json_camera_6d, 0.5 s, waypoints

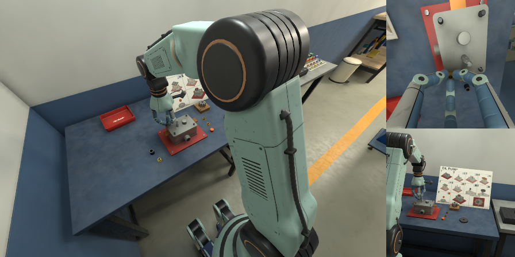R -116 -31 629, 5 67 74, -10 74 -66, 9, tips 0 -13 147, 11 6 146, -11 6 145. Camera 554, 0 -65 -76
{"arm": {"position": [-0.116, -0.031, 0.629], "rotation": [0.994, 0.042, -0.104, -0.101, 0.744, -0.661], "gripper": 0.009, "thumb": [0.000, -0.013, 0.147], "index": [0.011, 0.006, 0.146], "middle": [-0.011, 0.006, 0.145]}}

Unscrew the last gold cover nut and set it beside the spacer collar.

{"arm": {"position": [-0.115, -0.042, 0.616], "rotation": [0.318, 0.699, -0.641, -0.947, 0.269, -0.176], "gripper": 0.019, "thumb": [0.000, -0.018, 0.147], "index": [0.015, 0.009, 0.147], "middle": [-0.015, 0.008, 0.146]}}
